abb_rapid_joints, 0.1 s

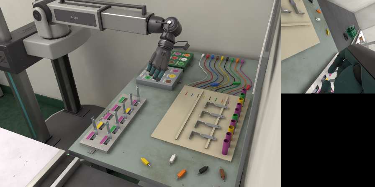R joints 2 89 210 -44 -94 63, 716 -153 921, -35 -14 -93, 29 -96 4, 4, tips 18 31 104, 18 65 105, 6 36 86, -9 31 78, -18 32 70. Torso joints 619. Base. Camera 1120 -1003 1517, -41 71 -57, 89 45 -7
MoveAbsJ [1.9,89.2,210.0,-43.8,-93.9,62.9], vmax, fine, tool0;
g_MoveTo 4.0;
Set_thumb [17.6,31.3,103.7];
Set_index [18.0,64.6,104.6];
Set_middle [6.2,36.0,86.3];
Set_ring [-8.7,31.5,78.0];
Set_little [-18.2,31.9,69.8];
Set_torso [618.5];
Set_base [0.0,0.0,0.0];

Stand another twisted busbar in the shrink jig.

MoveAbsJ [-1.4,88.8,245.4,-45.6,-99.1,58.4], vmax, fine, tool0;
Set_thumb [17.6,31.2,103.7];
Set_index [17.9,64.3,104.6];
Set_middle [5.9,36.5,85.8];
Set_ring [-8.7,31.4,77.6];
Set_little [-17.9,32.2,70.4];
Set_base [0.1,0.0,0.0];
